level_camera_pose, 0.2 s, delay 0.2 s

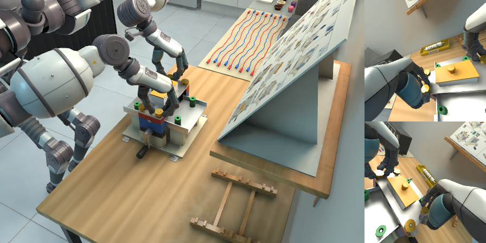R -71 631 729, -1 100 -1, 100 1 0, 22, tips 24 39 152, 35 81 154, 8 81 153. L -43 632 926, -2 100 -1, -100 -2 7, 21, tips 21 -40 151, 35 -81 154, 7 -82 152. Base. Camera 1607, 1 68 73, 100 -1 0
R482658432499600499600501500022t500500500i500500500m500500500 L489658481498600499400498507021t500500500i500500500m500500500 B500500500

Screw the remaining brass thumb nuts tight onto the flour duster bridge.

R482658432501600499586500551009t500513497i498492499m501493498 L490658481500600501415501447001t505466487i496519494m501515495
